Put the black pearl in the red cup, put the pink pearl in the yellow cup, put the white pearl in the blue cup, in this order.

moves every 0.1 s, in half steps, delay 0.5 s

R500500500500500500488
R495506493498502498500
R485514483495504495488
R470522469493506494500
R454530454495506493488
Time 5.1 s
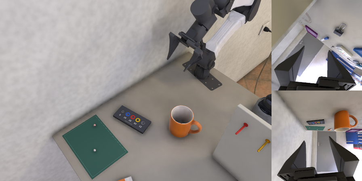C549 R535649408440564451574521436075 L605660278421548462560547435075

R439536440495506493500
R427544430493506494488
R420544422491506494500
R418542422491506496492
R418548424493506494500
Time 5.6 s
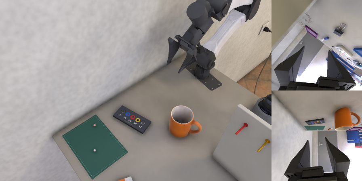C549 R531651403440563451573517434041 L605660278421548462560547435075

R421552426493506496500
R432562435493508494500
R449578451493508493500
R467574471493506493500
R483558484493506494500
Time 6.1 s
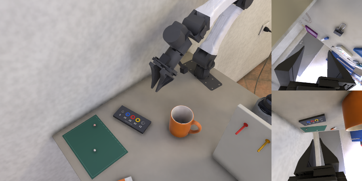C549 R515660387441563450571511430019 L605660278421548462560547435075

R495542497495506495500
R500532500
R502522502
hold
R499510504
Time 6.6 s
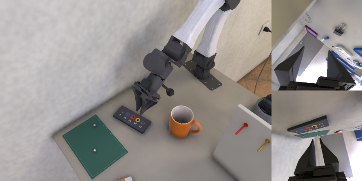C549 R500677373441563449567503426019 L605660278421548462560547435075

hold
hold
hold
R498508500
R494512499502502498500
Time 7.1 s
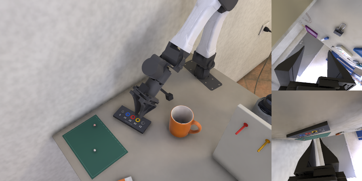C549 R500681372441563449566501425019 L605660278421548462560547435075

R494516499505502497500
R492516498505502497500
R490512498503502496500
R490510498502502498500
R495508497
hold
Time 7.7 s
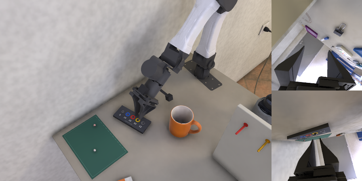C549 R499683372442564451565501424019 L605660278421548462560547435075

R494502499500502500500
hold
hold
hold
hold
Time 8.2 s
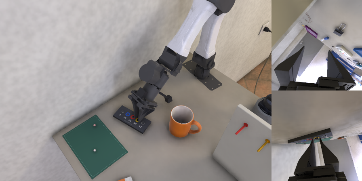C549 R499686372443567452565502424019 L605660278421548462560547435075

R498504500502500500492
R500506500502500498489
hold
R500506500
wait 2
R498490498500502502500
R495472497497504504500
R481462504497506505500
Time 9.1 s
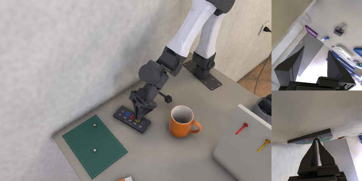C549 R499686372443567453565502424008 L605660278421548462560547435075

R469460512496504507500
R470484516499504506500
R478510516499504504500
R488516508
R497516505500502500500
R503514507
hold
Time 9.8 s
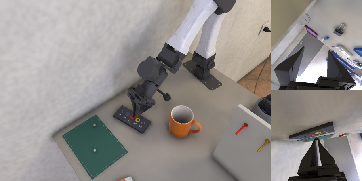C549 R496682374440565454563503422008 L605660278421548462560547435075

hold
hold
hold
R501514506502502498500
R500516508505502497500
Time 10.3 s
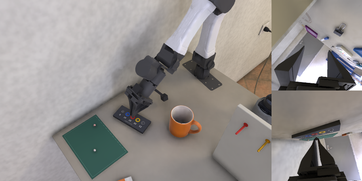C549 R494683375438564454562503421008 L605660278421548462560547435075

R500520508
R501518506505502497500
R499516506
R499512506503502496500
R499508504502502498500
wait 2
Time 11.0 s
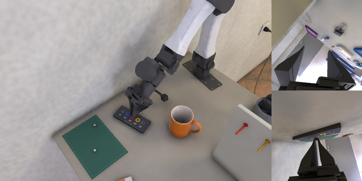C549 R494685376439565455561504421008 L605660278421548462560547435075

hold
hold
R500508502500502498505
R500506502500500498511
R500506502
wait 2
R494486499500504500500
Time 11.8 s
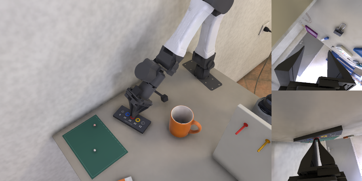C549 R494686376439566457561504421008 L605660278421548462560547435075

R485466495498506500500
R463458492500506498500
R443458488500506498500
R417466487500506498500
R405480484500506498500
R399496483503506496500
R402512482503506495500
